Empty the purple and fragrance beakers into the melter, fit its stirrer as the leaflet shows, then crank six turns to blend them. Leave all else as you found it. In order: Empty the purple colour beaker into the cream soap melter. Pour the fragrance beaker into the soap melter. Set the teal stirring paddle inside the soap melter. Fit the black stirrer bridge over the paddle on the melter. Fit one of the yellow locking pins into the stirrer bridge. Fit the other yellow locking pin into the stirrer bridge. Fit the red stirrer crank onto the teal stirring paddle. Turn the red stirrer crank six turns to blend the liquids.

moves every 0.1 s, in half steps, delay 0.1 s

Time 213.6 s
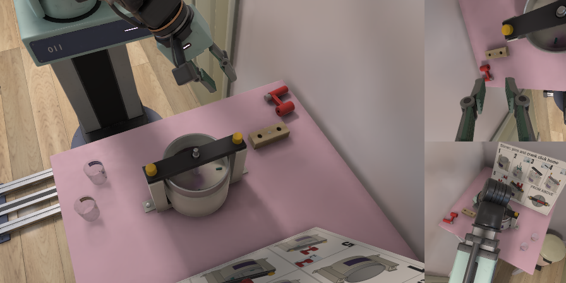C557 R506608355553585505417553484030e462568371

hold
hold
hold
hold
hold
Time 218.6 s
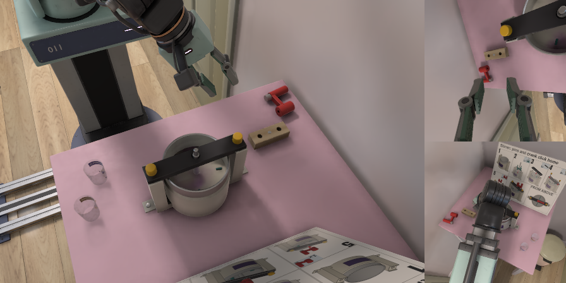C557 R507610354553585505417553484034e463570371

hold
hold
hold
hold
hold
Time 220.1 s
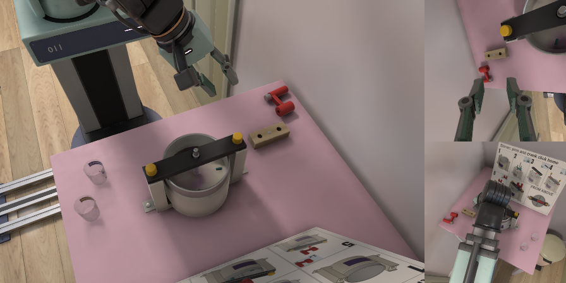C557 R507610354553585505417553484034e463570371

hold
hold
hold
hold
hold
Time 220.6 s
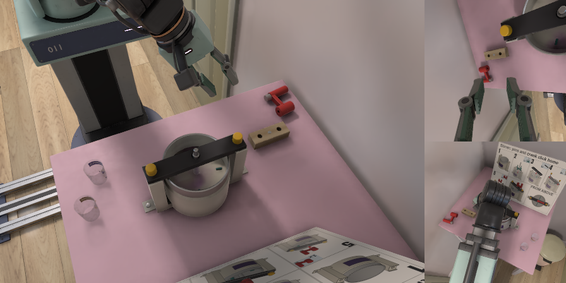C557 R507610354553585505417553484034e463570371

hold
hold
hold
hold
hold
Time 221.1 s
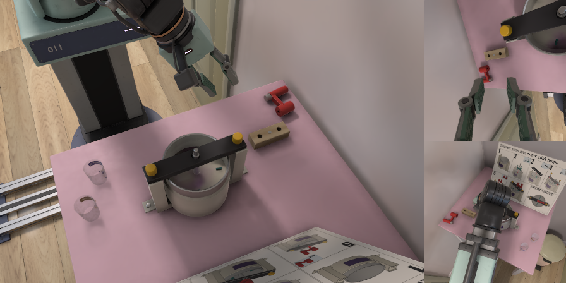C557 R507610354553585505417553484034e463570371

hold
hold
hold
hold
hold
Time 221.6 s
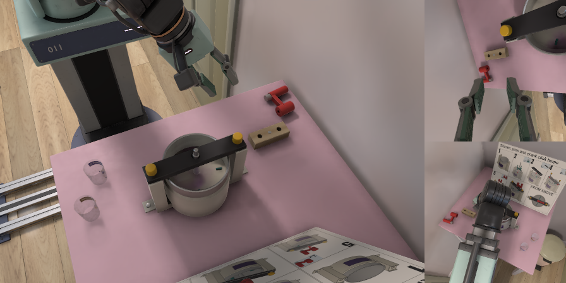C557 R507610354553585505417553484034e463570371

hold
hold
hold
hold
hold
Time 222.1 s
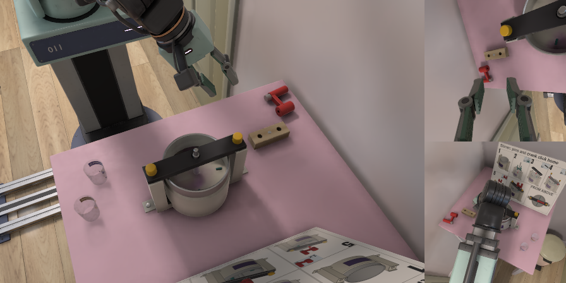C557 R507610354553585505417553484034e463570371

hold
hold
hold
hold
hold
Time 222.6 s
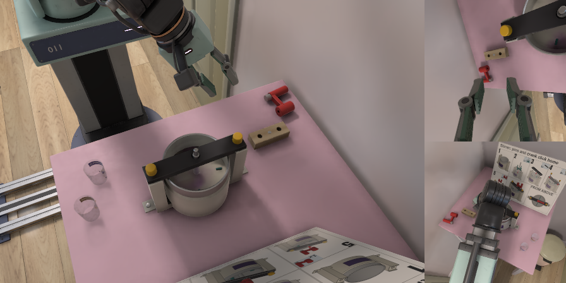C557 R507610354553585505417553484034e463570371

hold
hold
hold
hold
hold
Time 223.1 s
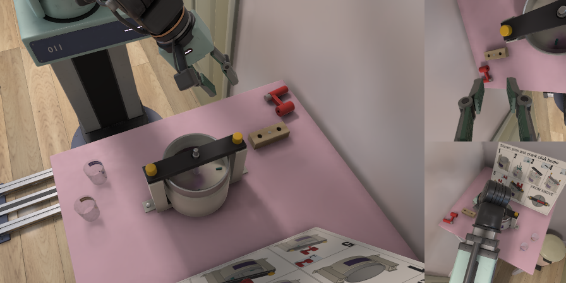C557 R507610354553585505417553484034e463570371

hold
hold
hold
hold
hold
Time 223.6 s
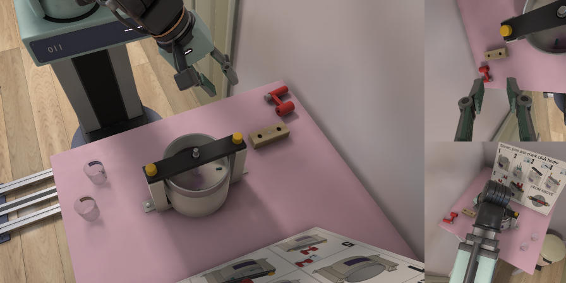C557 R507610354553585505417553484034e463570371

hold
hold
hold
hold
hold
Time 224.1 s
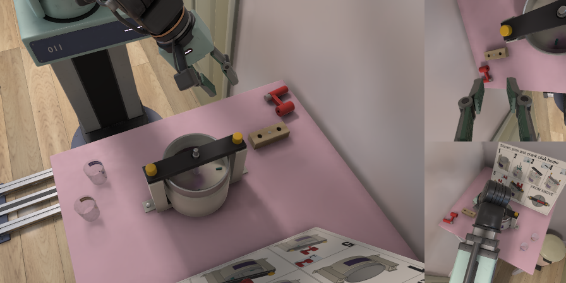C557 R507610354553585505417553484034e463570371

hold
hold
hold
hold
hold
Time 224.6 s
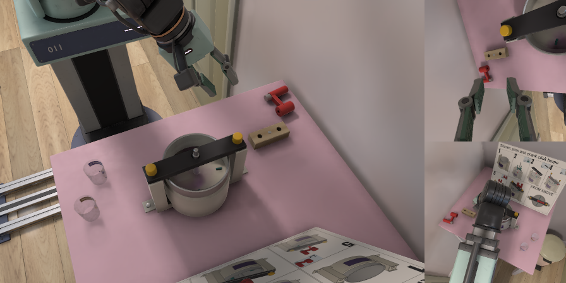C557 R507610354553585505417553484034e463570371

hold
hold
hold
hold
hold
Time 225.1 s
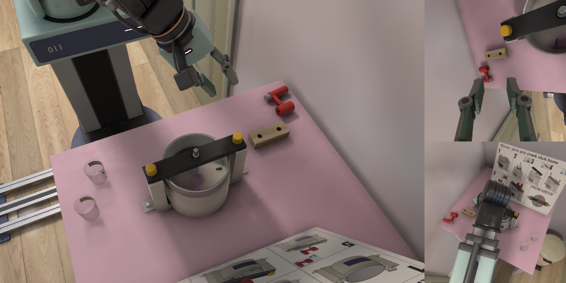C557 R507610354553585505417553484034e463570371

hold
hold
hold
hold
hold
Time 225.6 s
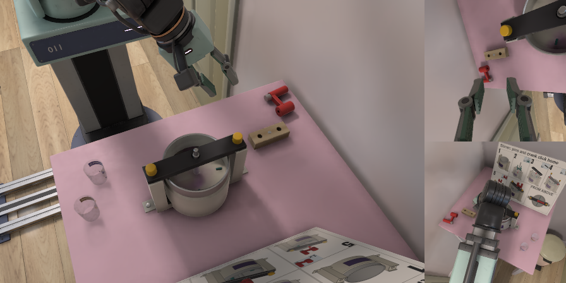C557 R507610354553585505417553484034e463570371

hold
hold
hold
hold
hold
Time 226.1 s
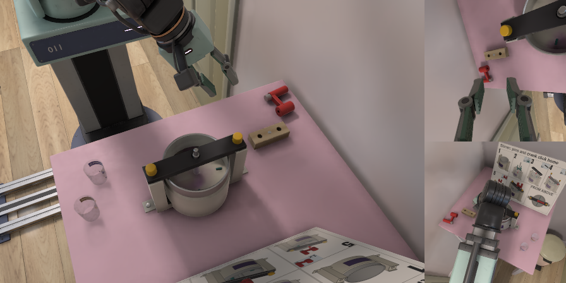C557 R507610354553585505417553484034e463570371

hold
hold
hold
hold
hold
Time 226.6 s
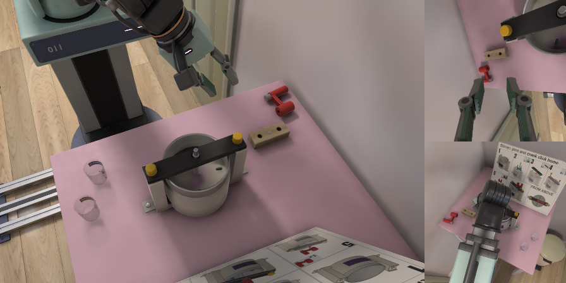C557 R507610354553585505417553484034e463570371

hold
hold
hold
hold
hold
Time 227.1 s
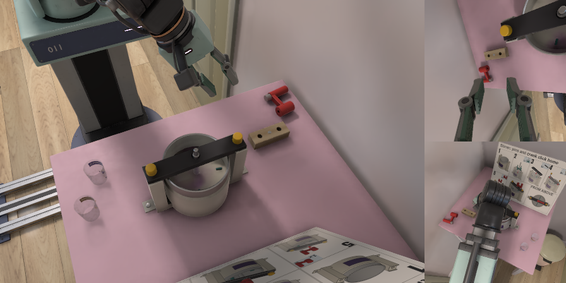C557 R507610354553585505417553484034e463570371

hold
hold
hold
hold
hold
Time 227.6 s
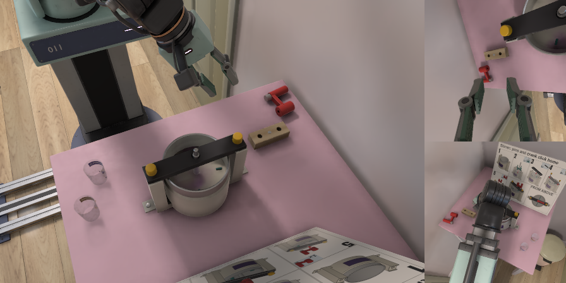C557 R507610354553585505417553484034e463570371

hold
hold
hold
hold
hold
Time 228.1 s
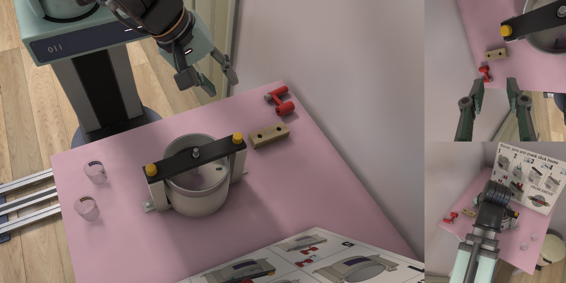C557 R507610354553585505417553484034e463570371

hold
hold
hold
R524504509
R545506517499498502500
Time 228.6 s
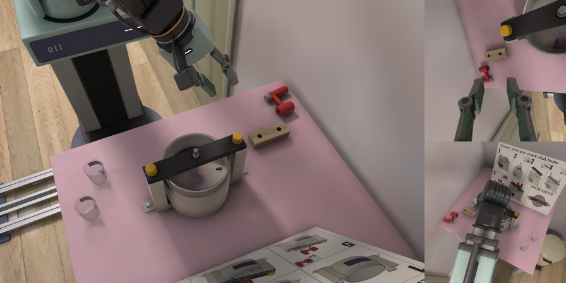C557 R508611355553585505417553484034e463570371

R557512525493486502500
R553514526485474503500
R543520526479464507500
R538524530477460507500
R535528530478458508500
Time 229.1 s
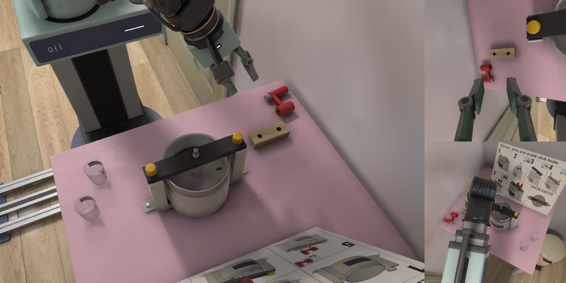C557 R518614360549587505420548464034e474572374

R534530532479458507500
R532532533479456507500
R531532532479456507500
R530534533479456507500
R530534533482456506500
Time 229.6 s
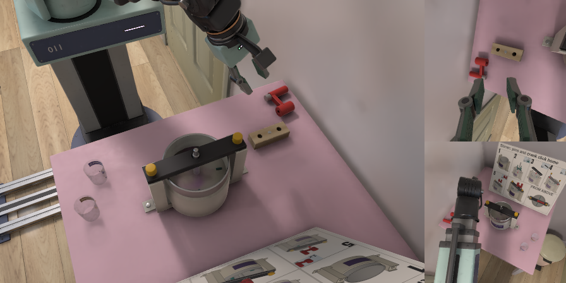C557 R525620366543590506434536434034e482575379

R530534533482456506500
R530534533482456506500
R527534534482456506500
R527534534482456506500
R527536534485456506500
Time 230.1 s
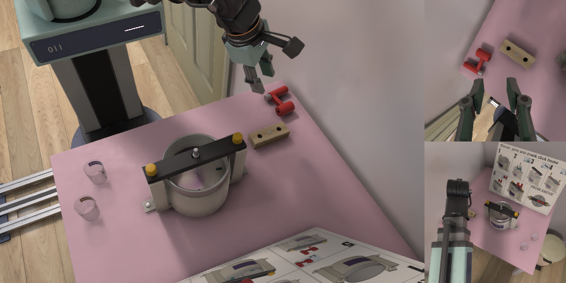C557 R531628374536593507457523413034e491580384

R527534534485454506500
R527536534485454506500
R527536534487454507500
R527536534487454507500
R527536534488454506500
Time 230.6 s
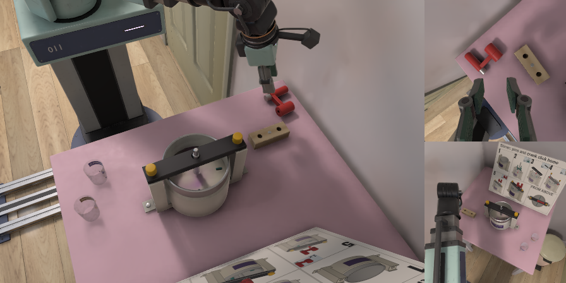C557 R537635381529595508488512401034e499585389

R527536534488454506500
R525534533488454506500
R524536534489454507500
R524536534491454505500
R524536534491454505500
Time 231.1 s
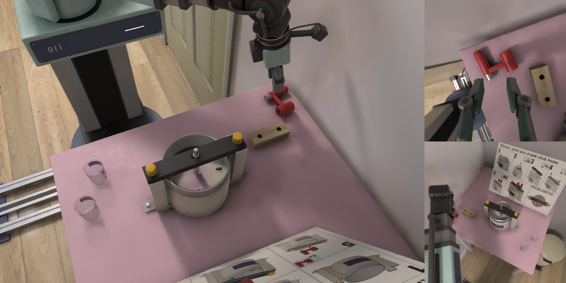C557 R542643388522597508521504402034e507590394

R525536533492452507500
R524534531492454507500
R521530529493456505500
R512520520495470503500
R507510511499484502500
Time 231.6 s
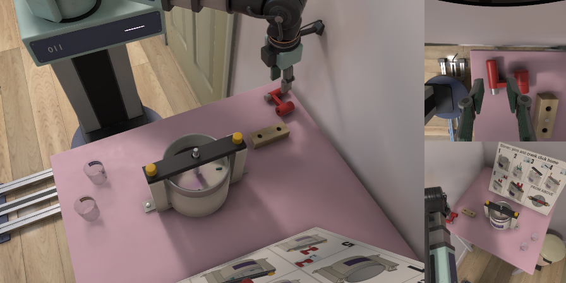C557 R547650394515599509551500414034e515595398

hold
hold
hold
hold
hold
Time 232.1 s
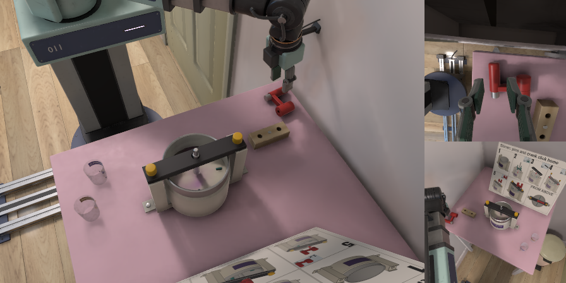C557 R547650394515598509552500415034e516595398

hold
hold
hold
hold
hold
